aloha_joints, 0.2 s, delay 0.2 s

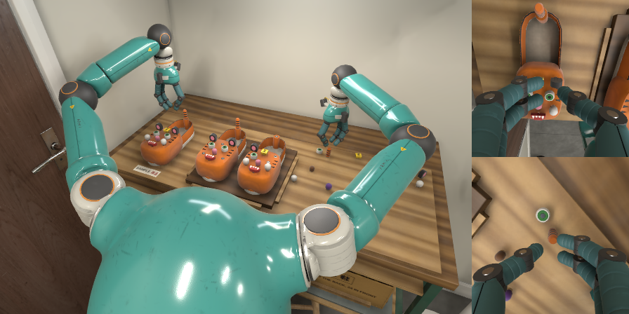R joints 113 66 -72 74 98 -97 87, 603 -274 82, 0 0 -100, 61 -79 0, 16, tips 0 -17 146, 12 16 146, -12 16 146. L joints 125 70 -73 76 -76 108 -65, 566 284 187, 0 1 -100, -19 -98 0, 16, tips 0 17 146, 12 -16 147, -12 -16 146. Torso joints 394. Base. Camera -271 -163 678, 76 20 -62, 23 -97 -3
[2.175, 1.228, -1.270, 1.325, -1.328, 1.883, -1.128, 0.12, 0.000, 0.017, 0.146, 0.012, -0.016, 0.147, -0.012, -0.016, 0.146, 1.977, 1.150, -1.265, 1.295, 1.715, -1.698, 1.521, 0.13, 0.000, -0.017, 0.146, 0.012, 0.016, 0.146, -0.012, 0.016, 0.146, 0.394, 0.000, 0.000, 0.000]

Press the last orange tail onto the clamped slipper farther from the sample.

[2.175, 1.228, -1.270, 1.326, -1.328, 1.883, -1.127, 0.13, 0.000, 0.017, 0.146, 0.012, -0.016, 0.147, -0.012, -0.016, 0.146, 1.938, 1.147, -1.266, 1.311, 1.697, -1.661, 1.526, 0.13, 0.000, -0.017, 0.146, 0.012, 0.016, 0.146, -0.012, 0.015, 0.146, 0.394, 0.000, 0.000, 0.000]
